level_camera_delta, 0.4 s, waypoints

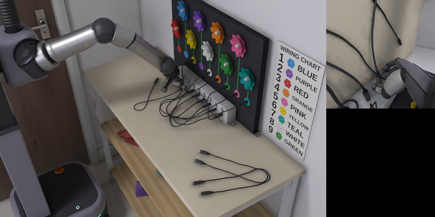R 34 986 1395, 68 73 4, -46 38 80, 3, tips 15 27 91, 16 47 92, 6 38 53, -9 36 47. Base. Camera 1013, -3 62 79, 100 6 0

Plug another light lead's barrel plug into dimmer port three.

R506500503500500500497t501505498i501494497m500500500r500500500 B500500500
